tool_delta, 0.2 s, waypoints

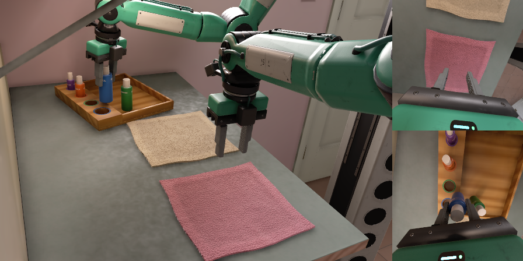R -237 406 1016, -11 99 7, 55 0 83, 39. L 103 398 658, 0 100 1, 91 0 40, 45. Base. Camera 523, 3 48 88, 100 -7 0

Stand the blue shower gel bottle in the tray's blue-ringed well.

R482469498500500500494 L500500500 B500500500
